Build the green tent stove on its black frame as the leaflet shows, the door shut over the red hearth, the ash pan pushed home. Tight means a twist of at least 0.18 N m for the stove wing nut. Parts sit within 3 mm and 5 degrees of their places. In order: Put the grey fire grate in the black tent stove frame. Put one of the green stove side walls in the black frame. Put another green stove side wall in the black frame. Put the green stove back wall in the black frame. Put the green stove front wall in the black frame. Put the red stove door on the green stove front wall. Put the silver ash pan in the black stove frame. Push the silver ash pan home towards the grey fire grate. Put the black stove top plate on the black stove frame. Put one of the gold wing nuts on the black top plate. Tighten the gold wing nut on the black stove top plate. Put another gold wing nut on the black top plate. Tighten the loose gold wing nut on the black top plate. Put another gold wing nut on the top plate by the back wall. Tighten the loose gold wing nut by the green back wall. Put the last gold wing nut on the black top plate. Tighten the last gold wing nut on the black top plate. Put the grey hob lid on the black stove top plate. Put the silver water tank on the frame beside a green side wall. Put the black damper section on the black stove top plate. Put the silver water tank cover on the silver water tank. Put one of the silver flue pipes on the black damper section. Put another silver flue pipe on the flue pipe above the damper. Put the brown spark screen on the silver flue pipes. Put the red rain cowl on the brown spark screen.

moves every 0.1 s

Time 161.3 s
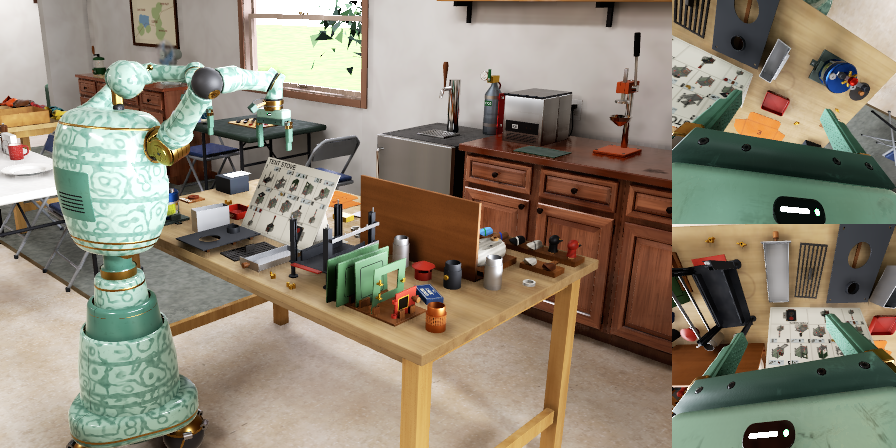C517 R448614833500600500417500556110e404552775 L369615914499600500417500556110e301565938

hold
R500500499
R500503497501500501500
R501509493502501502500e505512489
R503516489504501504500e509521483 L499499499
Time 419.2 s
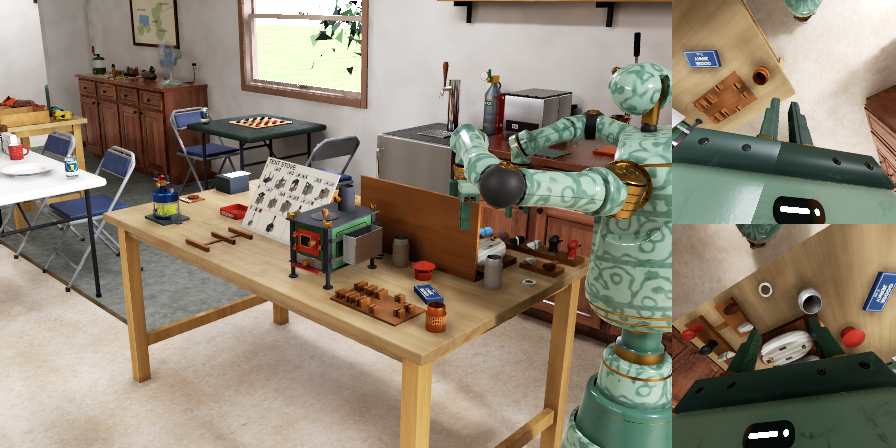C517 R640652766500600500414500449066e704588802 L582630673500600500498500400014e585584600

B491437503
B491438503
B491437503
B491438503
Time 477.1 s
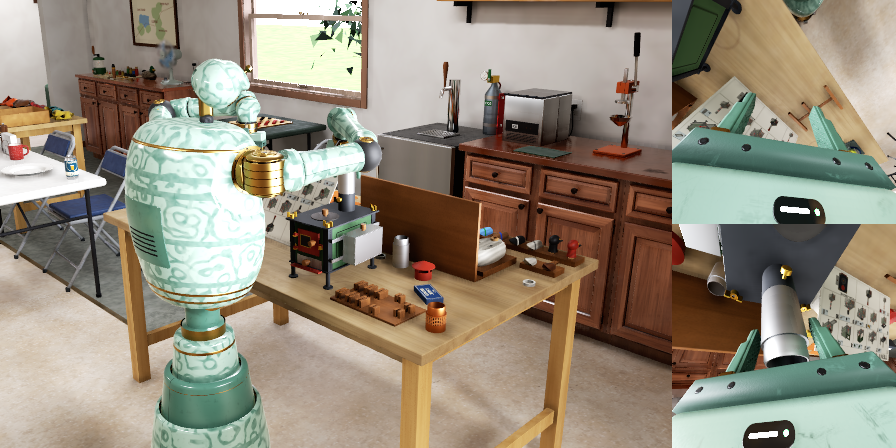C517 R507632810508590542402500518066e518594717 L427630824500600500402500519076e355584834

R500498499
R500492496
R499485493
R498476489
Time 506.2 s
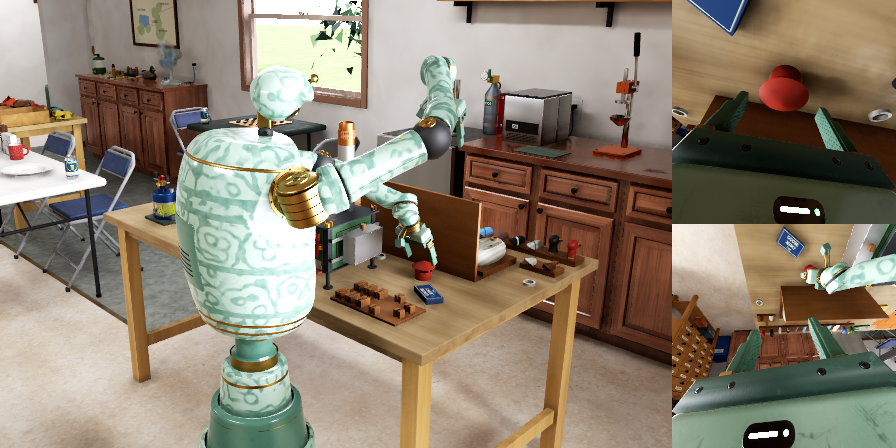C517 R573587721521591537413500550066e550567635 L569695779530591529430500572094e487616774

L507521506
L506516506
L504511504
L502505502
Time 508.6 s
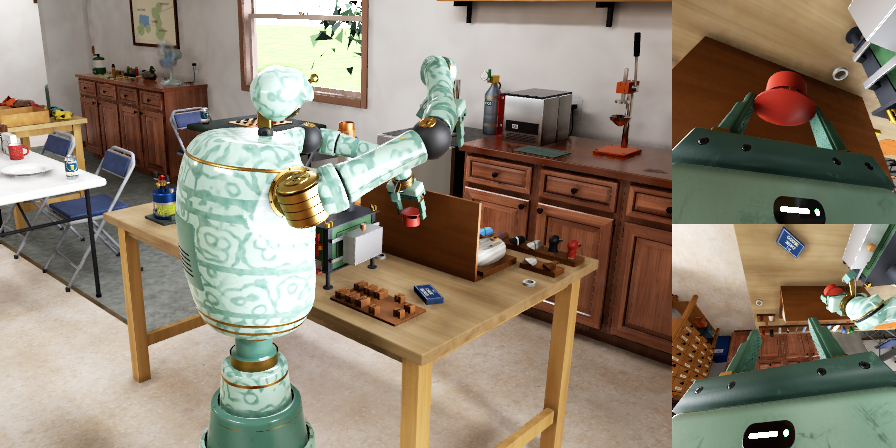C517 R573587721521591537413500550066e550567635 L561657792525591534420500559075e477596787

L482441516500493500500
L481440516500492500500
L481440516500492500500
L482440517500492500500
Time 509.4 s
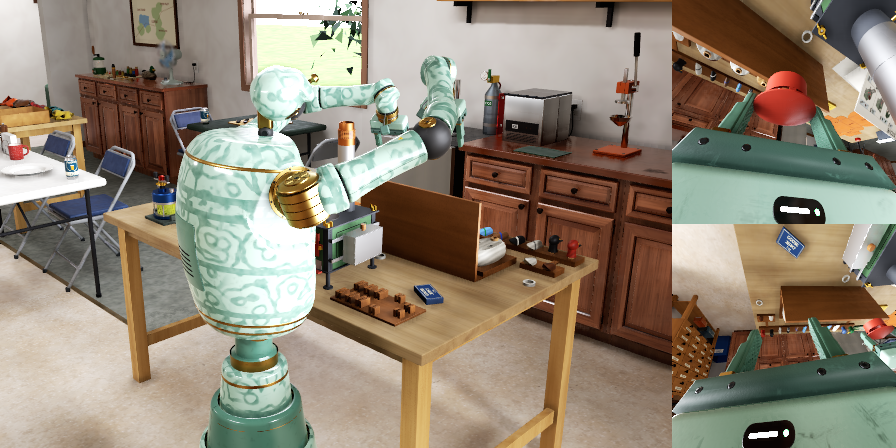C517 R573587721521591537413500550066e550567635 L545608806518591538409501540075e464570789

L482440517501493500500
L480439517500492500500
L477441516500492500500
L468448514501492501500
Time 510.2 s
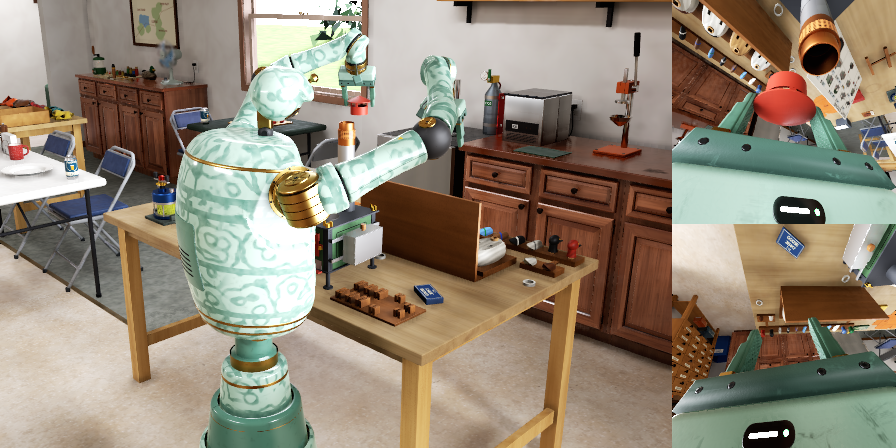C517 R573587721521591537413500550066e550567635 L516574816510590542402501521075e446553787

L467502499499496501500
L481502498499497501500
L493501498
hold
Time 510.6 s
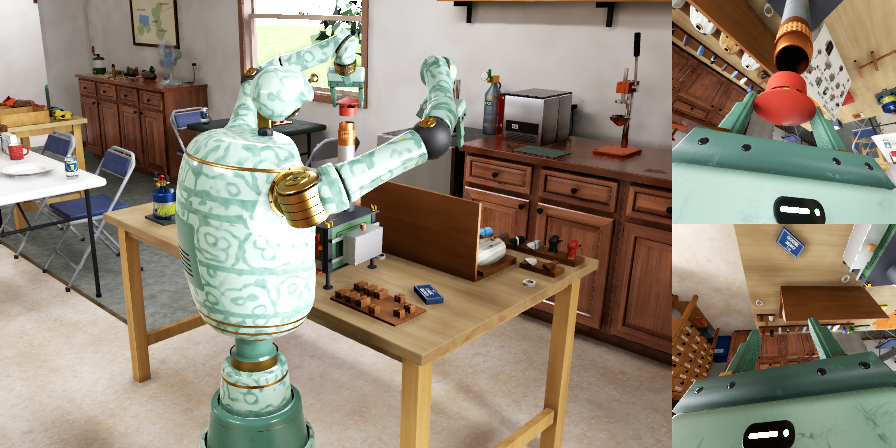C517 R573587721521591537413500550066e550567635 L510575816508591542402500518075e438554789

hold
hold
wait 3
L498502493
L497504486
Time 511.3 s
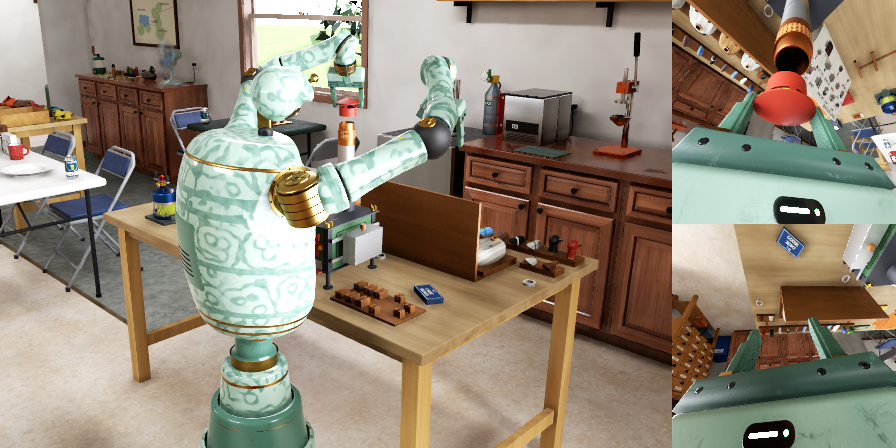C517 R573587721521591537413500550066e550567635 L510575815508591542402500518075e438554789

L497504483
L497504484
L498506490
L499509496
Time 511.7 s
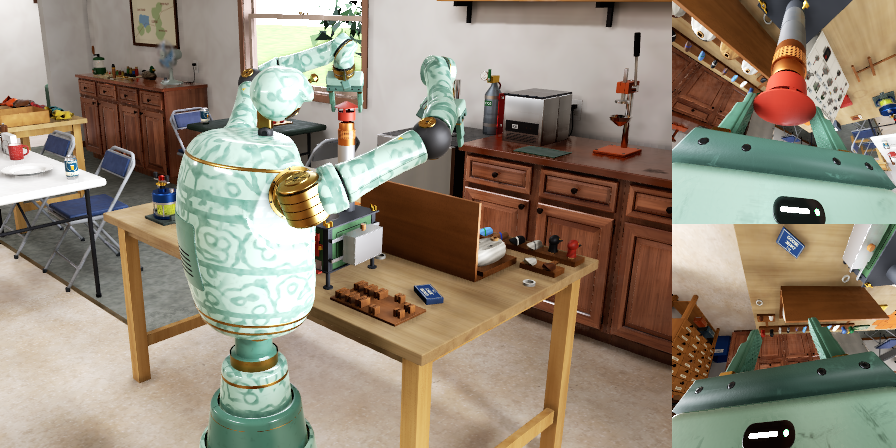C517 R573587721521591537413500550066e550567635 L508578809508590542402500518075e436555790

L500511499
L500511499
L500512499
L499511499500500499500
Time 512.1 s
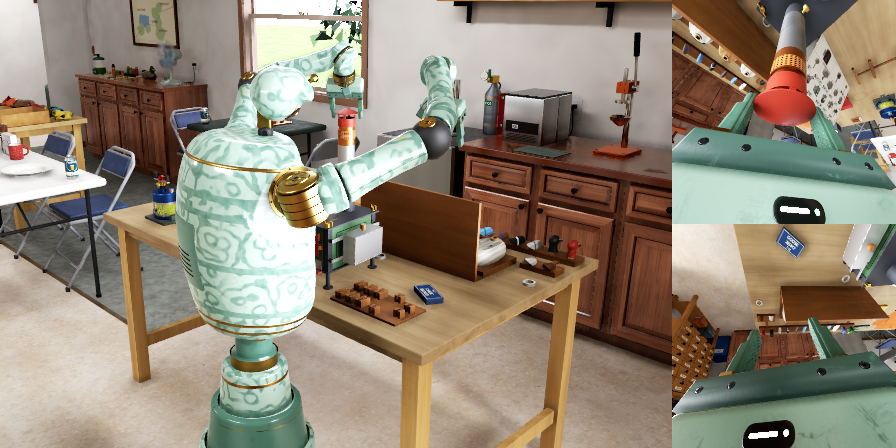C517 R573587721521591537413500550066e550567635 L509583809507591542402500518075e436558791

L499506500
hold
L500500499
hold
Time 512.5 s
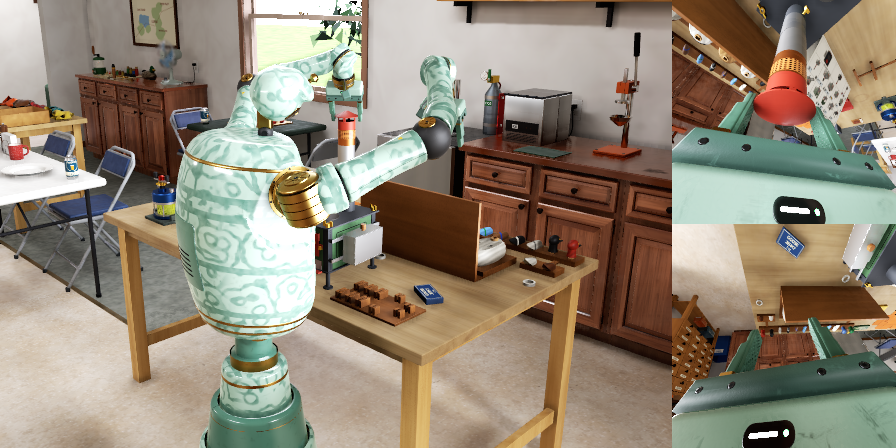C517 R573587721521591537413500550066e550567635 L509585809508590542402501518075e435559792

hold
hold
L499500500499500500536
hold
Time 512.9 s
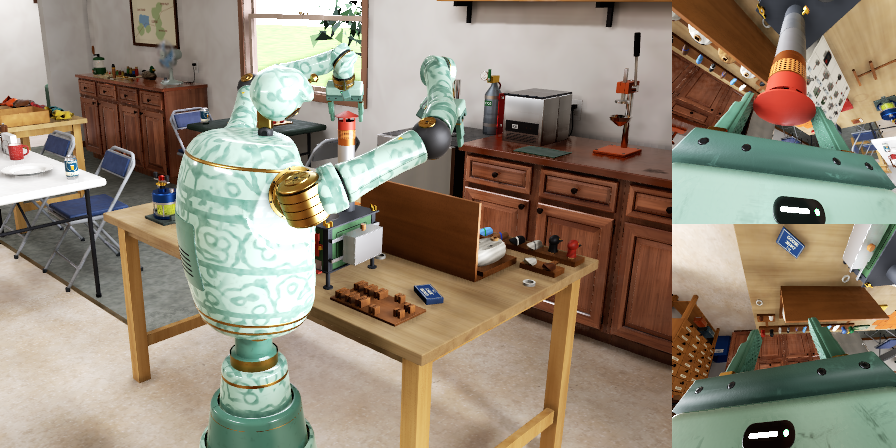C517 R573587721521591537413500550066e550567635 L508585809508591541402500518095e435559792

hold
hold
L500496498
L499490495
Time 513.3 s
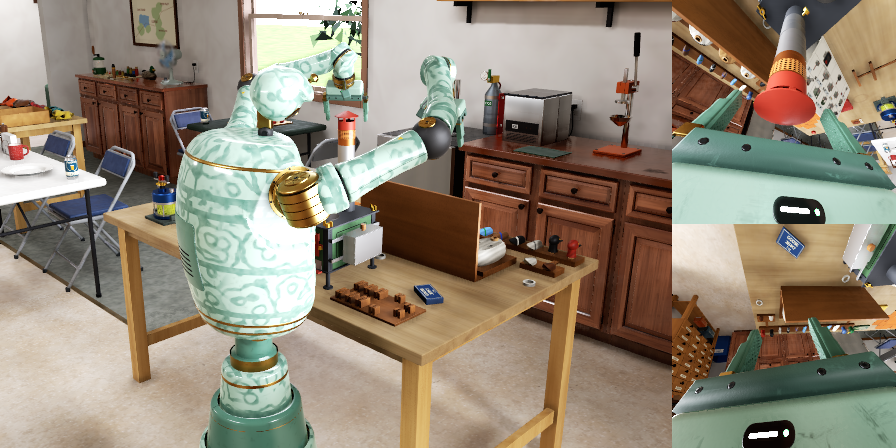C517 R573587721521591537413500550066e550567635 L509584808508591541402501518110e435558792

L498482491
L497475487
L497476479
L497484469
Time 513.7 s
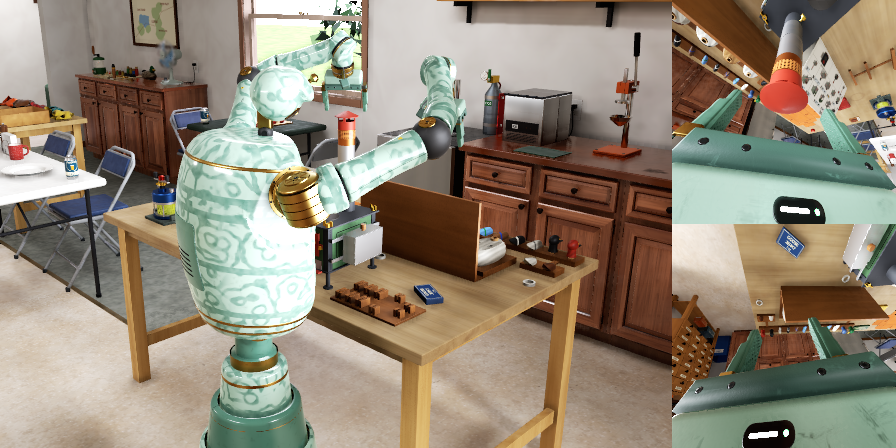C517 R573587721521591537413500550066e550567635 L507575801508591541402501518110e436553789

L496492458
L495495449
L494495445
L495496448500500500500
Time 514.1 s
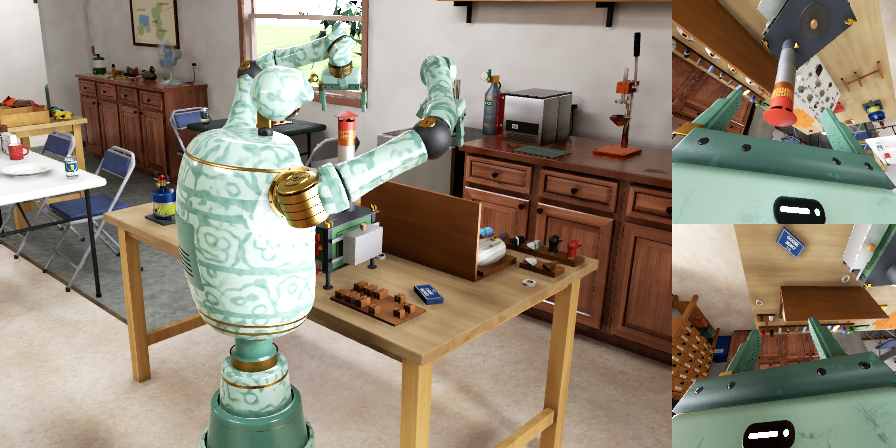C517 R573587721521591537413500550066e550567635 L505573780508590542402501518110e437548785

L496496459e510493493
L497497471
L498499484
L499500493
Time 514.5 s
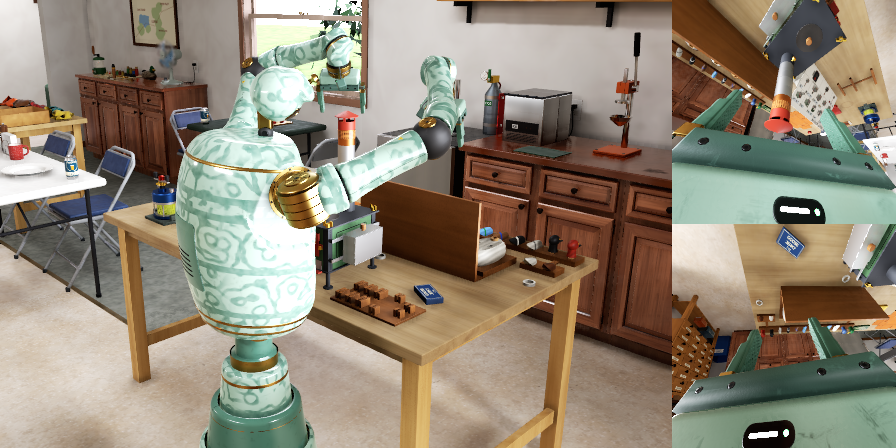C517 R573587721521591537413500550066e550567635 L504572770508590542402500518110e440545782

hold
hold
hold
hold
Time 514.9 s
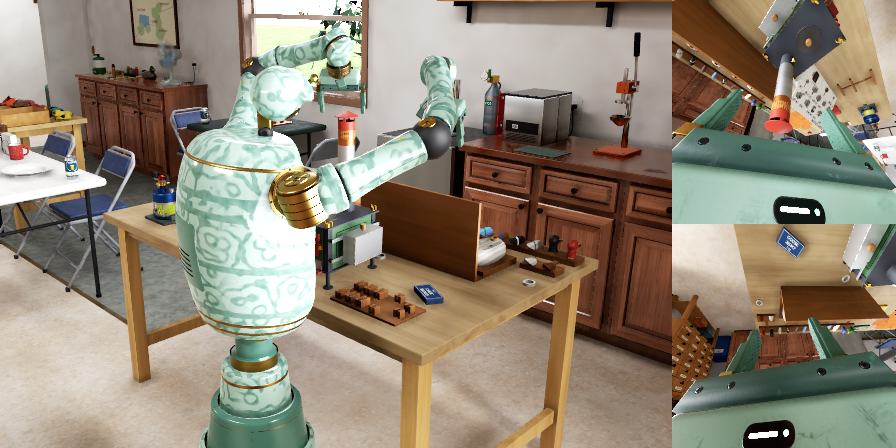C517 R573587721521591537413500550066e550567635 L504572770508591542402500518110e440545782

hold
hold
hold
hold
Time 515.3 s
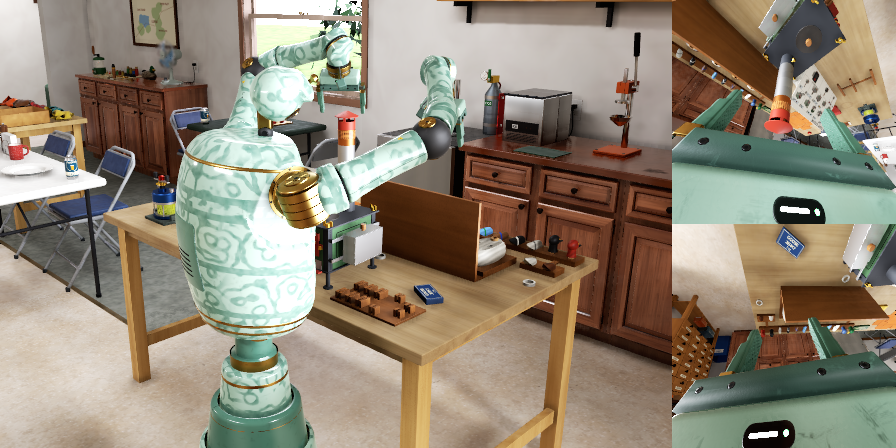C517 R573587721521591537413500550066e550567635 L504572770508591542402500518110e440545782

done
